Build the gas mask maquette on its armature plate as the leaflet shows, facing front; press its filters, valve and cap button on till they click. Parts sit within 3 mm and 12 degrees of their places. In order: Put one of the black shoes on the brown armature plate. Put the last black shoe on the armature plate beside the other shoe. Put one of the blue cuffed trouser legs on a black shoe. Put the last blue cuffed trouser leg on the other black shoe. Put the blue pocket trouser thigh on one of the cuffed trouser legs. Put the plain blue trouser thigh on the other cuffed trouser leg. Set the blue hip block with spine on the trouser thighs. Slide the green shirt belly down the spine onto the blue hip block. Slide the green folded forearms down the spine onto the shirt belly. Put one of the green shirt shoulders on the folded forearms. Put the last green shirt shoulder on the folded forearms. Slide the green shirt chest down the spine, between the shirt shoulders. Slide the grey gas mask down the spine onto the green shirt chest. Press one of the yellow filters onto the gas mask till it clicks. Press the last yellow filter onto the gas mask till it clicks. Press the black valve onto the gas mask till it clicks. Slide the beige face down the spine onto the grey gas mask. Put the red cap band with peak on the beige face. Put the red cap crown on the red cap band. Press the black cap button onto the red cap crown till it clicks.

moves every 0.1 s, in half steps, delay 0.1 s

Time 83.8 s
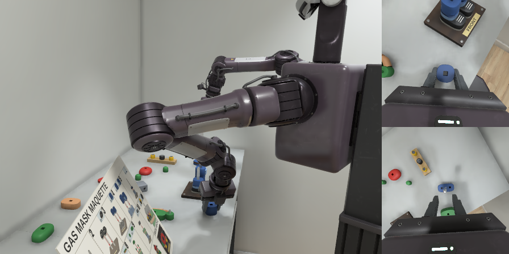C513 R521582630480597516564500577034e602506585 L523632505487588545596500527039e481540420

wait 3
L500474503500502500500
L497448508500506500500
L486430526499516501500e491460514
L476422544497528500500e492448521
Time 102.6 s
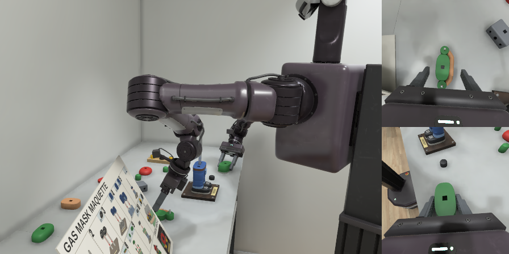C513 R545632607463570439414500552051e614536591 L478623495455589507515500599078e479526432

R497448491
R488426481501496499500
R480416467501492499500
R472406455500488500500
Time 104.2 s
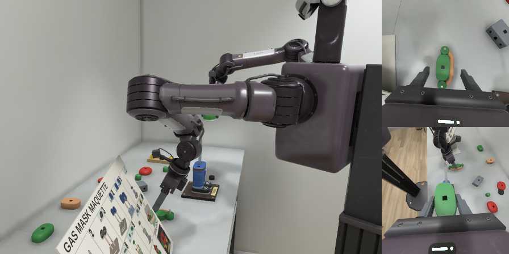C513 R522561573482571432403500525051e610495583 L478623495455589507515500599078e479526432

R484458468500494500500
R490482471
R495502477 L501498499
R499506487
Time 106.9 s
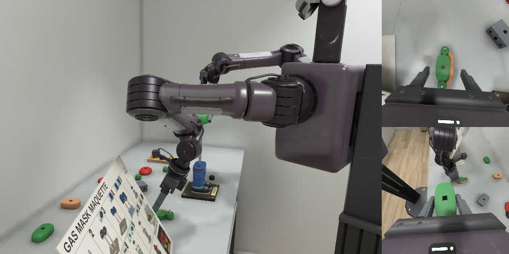C513 R513563544485571431402500520051e605500584 L478623495455589507515500599078e479526432

hold
R504498499500498500500
hold
hold
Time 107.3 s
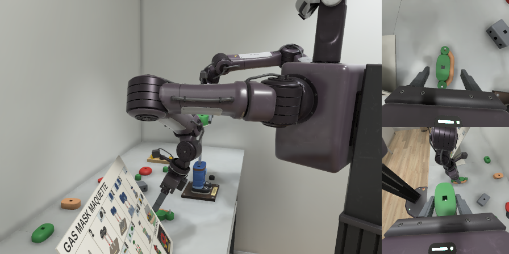C513 R513563544486571431402500520051e605500584 L478623495455589507515500599078e479526432

R501524499
R501552499
R503568500
R501574501
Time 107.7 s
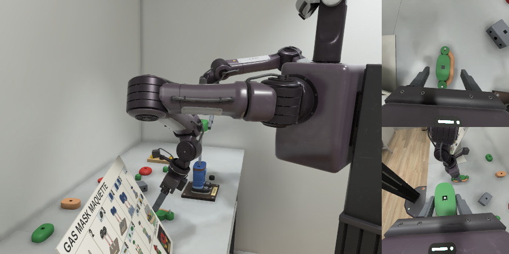C513 R513570544486571431402500519051e603503585 L478623495455589507515500599078e479526432

R503576500
R504576499
R504574499
R503570500
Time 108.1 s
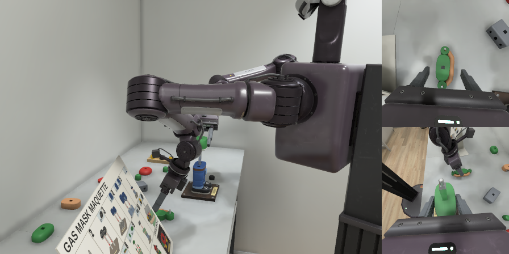C513 R513588544486571431402500519051e600510586 L478623495455589507515500599078e479526432

R503560500
R501548499
R503536500
R503524500
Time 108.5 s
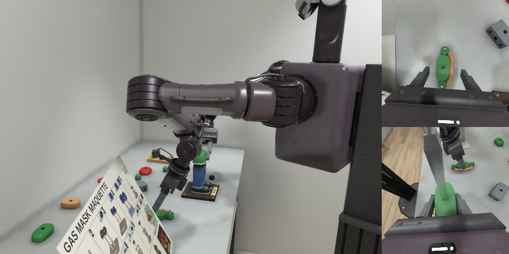C513 R513600544486571431402500520051e597517586 L478623495455589507515500599078e479526432

R503512500
hold
hold
R503500500501500501510
hold
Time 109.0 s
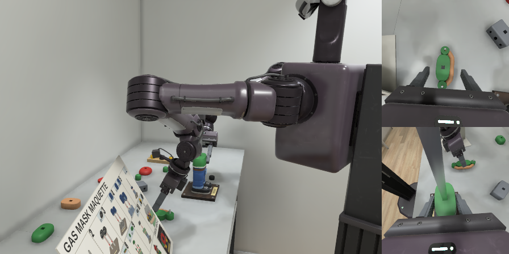C513 R513603544486570430402500520051e597519585 L478623494455589507515500599078e479526432

hold
hold
hold
R501498499
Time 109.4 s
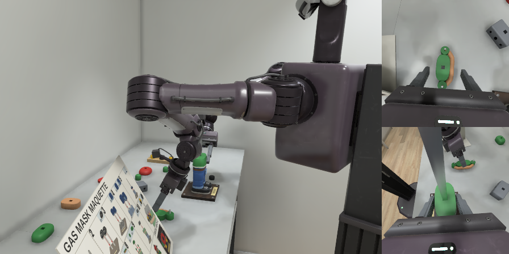C513 R513603544486571431402499520059e597519585 L478623495455589507515500599078e479526432

hold
hold
hold
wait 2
R506480516 L496522501501500501500
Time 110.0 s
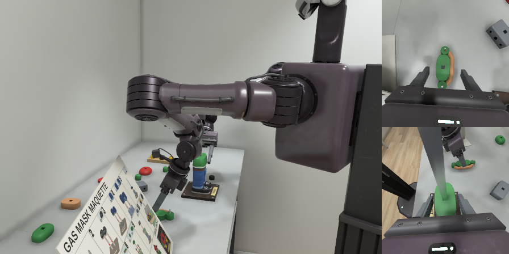C513 R513603544485571431402499520061e597519585 L478623495455589507515500599078e479526432

R509464536500502500500 L490544501
R498458557501506499500 L487544501
R482462574503510494491 L487532501500500500460
R459478585507520490500 L492518500500500500460
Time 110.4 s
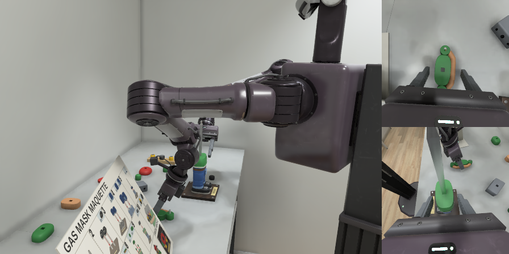C513 R513597552484571432402499522061e599515586 L475631495455589507515500599078e479529433

R439498590512532486500 L497508500500500500460
R436516581516544482500
R442528570518552481500
R454532559518558484500 L501498499500500500460
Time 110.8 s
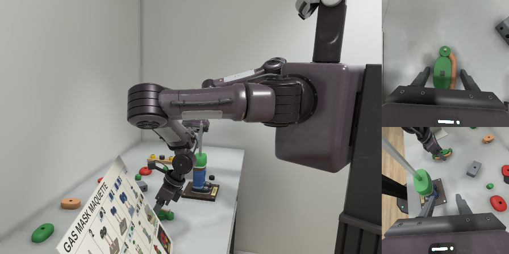C513 R501596571478578442410507543052e589515581 L474633495455589507515500599068e479531433

R464534550515562486500 L503498500500500500460
R469534546515564489500 L503498500500500500490
R470536541513562493500 L503498500500500500490
R472536537510562496500 L501498499501500501490
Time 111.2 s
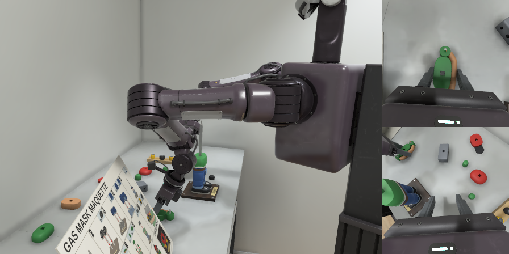C513 R492603583466587464439509579052e587520580 L474633495455589507515500599055e479531433

R475534537509564497500
R476530536508560500500 L501498499500500500500
R478528532507556505500
R481526526507550507500
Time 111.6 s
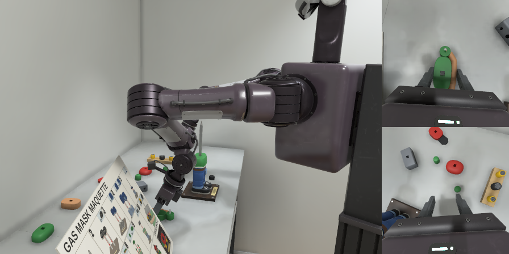C513 R485611591457589488481504598052e586526580 L474633495455589507515500599055e479531432

R486524524505542506500
R488528519504534507500
R491532514503526506500
R497532508501514504500
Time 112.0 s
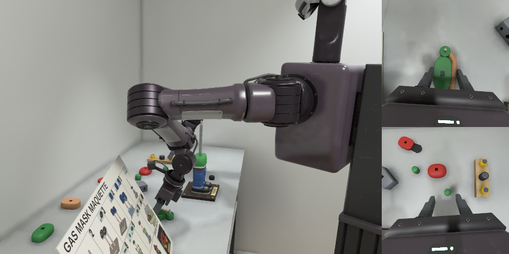C513 R481617597452587507514500599052e585531579 L474633495455589507515500599055e479531433

R501526504
R503516500
hold
hold
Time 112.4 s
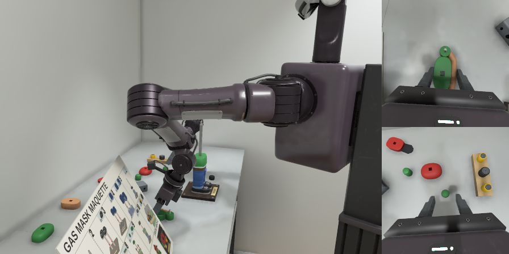C513 R480623598451586510520500598052e584536577 L474633495455589507515500599055e479531433

hold
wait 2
R504496499
hold
hold
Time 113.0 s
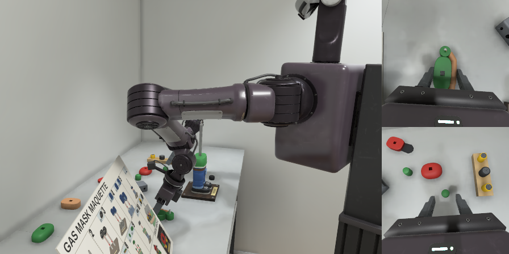C513 R480623598451586510520500598052e584535578 L474633495455589507515500599055e479531433

hold
L504474502500502500500
L508448503499508499500
R504496499 L521426511496522496500e499460487
L532416520495538491500
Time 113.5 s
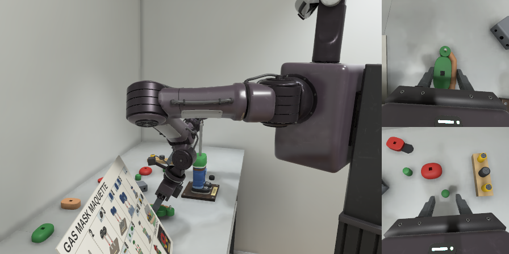C513 R480623598451586510520500598052e584535578 L474628496456589508518500598055e479528431

L541406527493550490500
L548402532492558488500
L550402533493562490500
L548402534496564493500
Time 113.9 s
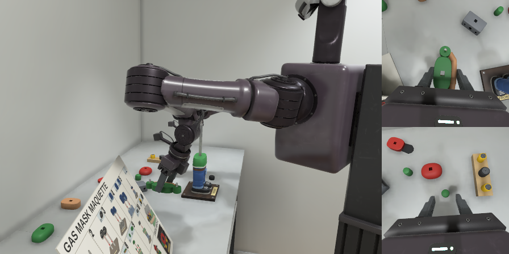C513 R480622598451586510520500598052e584535578 L483608501467593518551502586055e480519425

L548402534500564494500e510464485
L551402534502562496500e509462486
L551402534504562496500e509468486
L550402533506562497500e509472489
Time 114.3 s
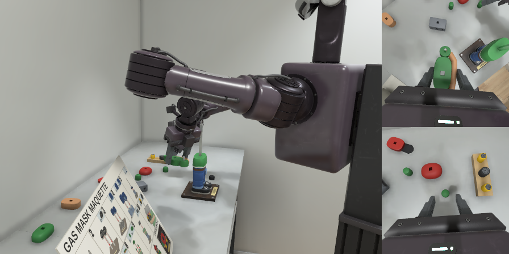C513 R480622598451586510520500598052e584535578 L493587508482594529585500552055e482511420

L547406530507560499500e509474495
L544414530508554500500e506478497
L539424527510548502500e506482500
L536432524510542502500e504484502
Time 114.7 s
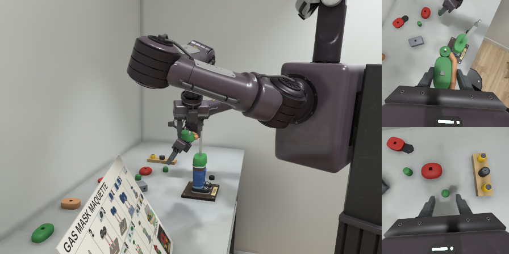C513 R480622598451586510520500598052e584535578 L503567515498592538599498510055e484505418

L532444522510536502500
L528458521510528502500
L519482521506516500500
L513502520503508500500
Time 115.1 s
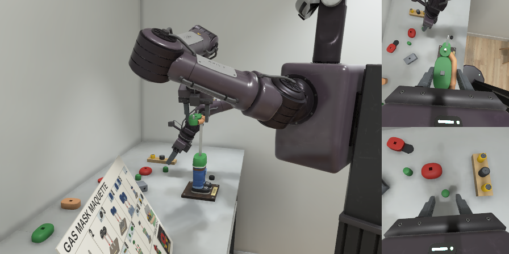C513 R480622598451586510520500598052e584535578 L509555520508589544598500482055e485502418

L507508513
hold
hold
hold
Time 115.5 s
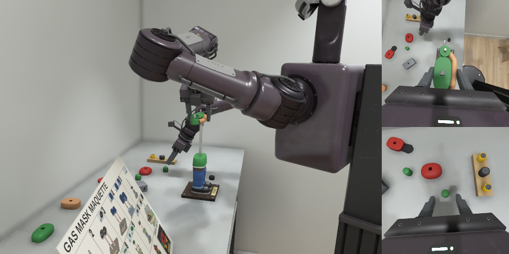C513 R480623598451586510520500598052e584535578 L510556523510589545598500479055e484502420

hold
hold
L506500524
L514502550
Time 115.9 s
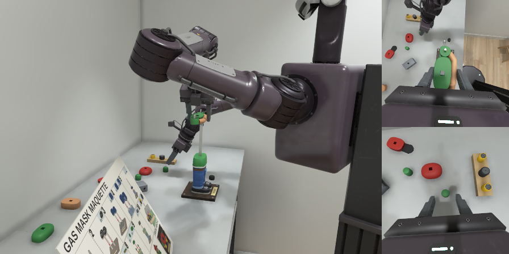C513 R480622598451586510520500598052e584535578 L510556523509589545598500479055e484502420

L517504566
L520502572
L519502570500500500500
L517504563e510486570
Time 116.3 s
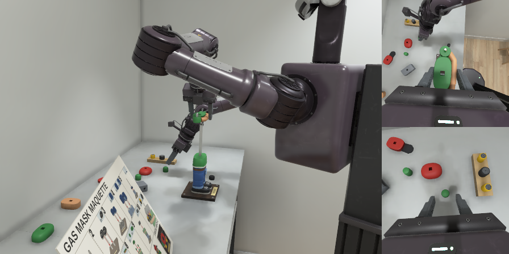C513 R480623598451586510520500598052e584535578 L513557536510589544598500479055e484499434

L514516544
L508528523
L504530507
L501524499
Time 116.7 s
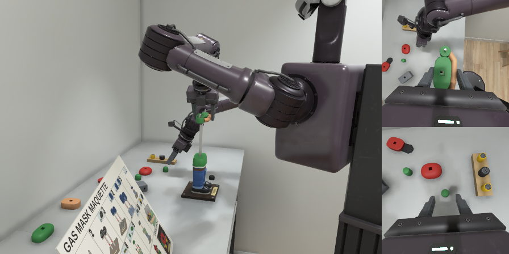C513 R480622598451586510520500598052e584535578 L516561547510589544598500479055e485498445

L500512497
hold
hold
L504524499
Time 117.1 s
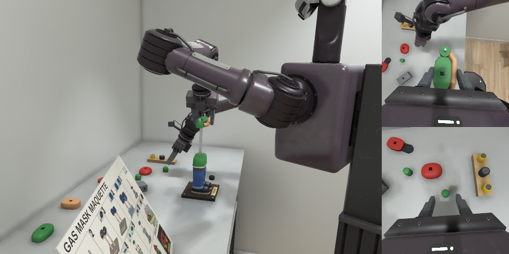C513 R480622598451586510520500598052e584535578 L515564547510589545598500479055e484500446

L504550499
L501568499
L501572499
L503572497
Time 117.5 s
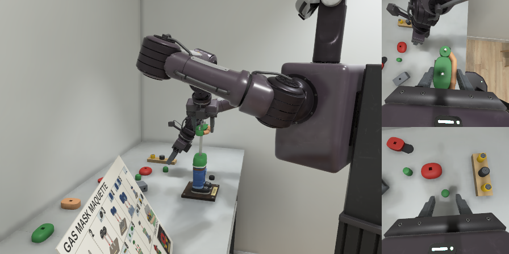C513 R480622598451586510520500598052e584535578 L516574547510589544598500479055e483504447

L503568497
L503560497e497524511
L501550499
L503536500
